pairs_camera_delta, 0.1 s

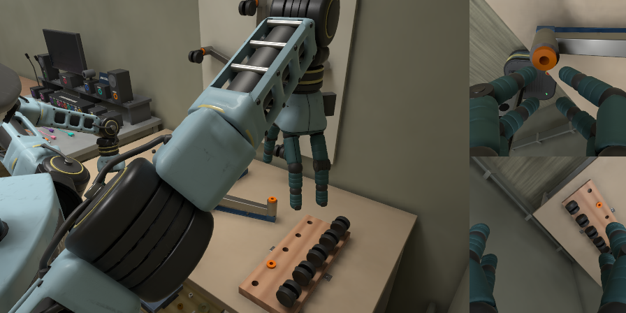R 87 27 498, 1 89 46, -20 -45 87, 112, tips 19 -66 131, 19 66 131, -19 66 131, -19 -66 131. L -387 120 1071, 6 96 28, 96 -13 24, 21, tips 18 18 131, 19 -18 131, -19 -17 131, -19 17 131. Base. Camera 715, -1 -89 -46

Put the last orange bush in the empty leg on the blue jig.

R: position x=+0 y=+0 z=+0 | L: position x=+38 y=+1 z=-19 rotation rx=-0.1 ry=+0.4 rz=+0.2 grip=-1 thumb thumb_x=+0 thumb_y=+0 thumb_z=+0 index index_x=+0 index_y=+1 index_z=+0 middle middle_x=+0 middle_y=-1 middle_z=+0 ring ring_x=+0 ring_y=+1 ring_z=+0 | base forward=+0 left=+0 turn_left=+0.0
